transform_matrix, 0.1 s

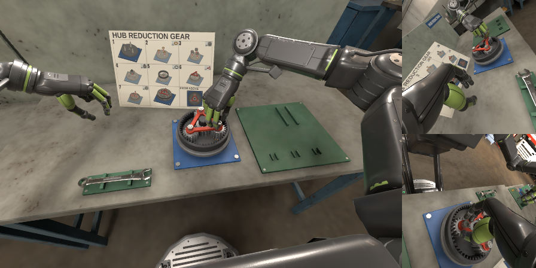R 451 -127 110, 0 1 -100, -60 80 1, 26, tips 15 26 125, 24 67 126, 7 67 125, -10 40 66, -22 39 60. L 479 222 170, 6 -17 -98, -34 93 -18, 26, tips 15 -27 124, 23 -67 126, 6 -67 125, -10 -40 66, -21 -39 59. Base. Head -9 50. Camera 99 -12 485, 63 -10 -77, -16 -99 0
right matrix: -0.797 -0.604 -0.005 0.451 -0.605 0.797 0.007 -0.127 0.000 0.009 -1.000 0.110; gripper: 0.026; thumb: 0.015 0.026 0.125; index: 0.024 0.067 0.126; middle: 0.007 0.067 0.125; ring: -0.010 0.040 0.066; little: -0.022 0.039 0.060
left matrix: -0.940 -0.336 0.056 0.479 -0.341 0.925 -0.166 0.222 0.004 -0.176 -0.984 0.170; gripper: 0.026; thumb: 0.015 -0.027 0.124; index: 0.023 -0.067 0.126; middle: 0.006 -0.067 0.125; ring: -0.010 -0.040 0.066; little: -0.021 -0.039 0.059
base: 0.000 0.000 0.000
head: -0.157 0.874

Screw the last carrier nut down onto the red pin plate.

right matrix: -0.435 -0.900 -0.008 0.451 -0.900 0.435 -0.005 -0.126 0.008 0.005 -1.000 0.110; middle: 0.007 0.068 0.126; little: -0.021 0.039 0.060
left matrix: -0.940 -0.336 0.057 0.479 -0.340 0.925 -0.167 0.222 0.004 -0.176 -0.984 0.170; middle: 0.006 -0.068 0.125; ring: -0.010 -0.040 0.065
